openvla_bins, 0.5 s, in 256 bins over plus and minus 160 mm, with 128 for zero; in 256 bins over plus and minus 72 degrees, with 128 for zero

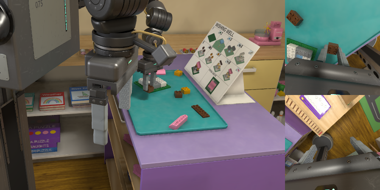R -49 39 556, -5 89 45, -26 42 -87, 110. L 27 -38 1375, -6 89 44, -70 28 -66, 31. Base. Camera 1437, 5 -89 -45

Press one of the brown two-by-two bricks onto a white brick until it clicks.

128 128 128 128 128 128 255 126 79 202 127 141 134 52 128 128 128
